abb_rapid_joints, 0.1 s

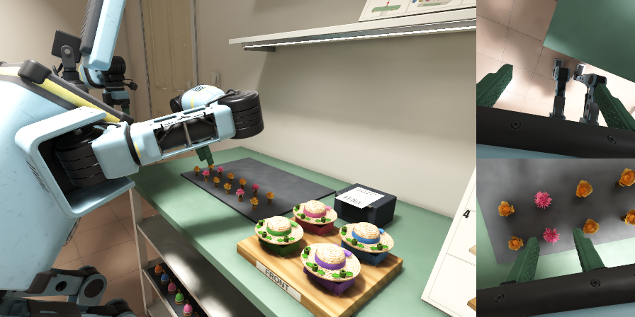R joints 141 33 -95 117 82 -88 95, 510 -117 97, 34 -6 -94, -18 -98 0, 46. L joints 145 53 -74 129 -60 106 -98, 366 215 205, 0 0 -100, 0 -100 0, 110. Torso joints 256. Base. Camera -104 -849 407, 69 65 -31, 68 -73 0
T_ROB_R: MoveAbsJ [140.5,32.8,-95.1,117.4,82.0,-88.3,94.8], vmax, fine, tool0;
T_ROB_R: g_MoveTo 46.2;
T_ROB_L: MoveAbsJ [145.2,52.7,-73.8,128.6,-60.4,106.1,-98.2], vmax, fine, tool0;
T_ROB_L: g_MoveTo 110.0;
Set_torso [256.0];
Set_base [0.0,0.0,0.0];

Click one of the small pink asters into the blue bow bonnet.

T_ROB_R: MoveAbsJ [138.0,31.1,-96.3,116.6,78.7,-86.8,96.1], vmax, fine, tool0;
T_ROB_L: MoveAbsJ [145.3,52.6,-73.8,128.6,-60.4,106.1,-98.1], vmax, fine, tool0;
Set_base [0.0,-0.1,0.0];
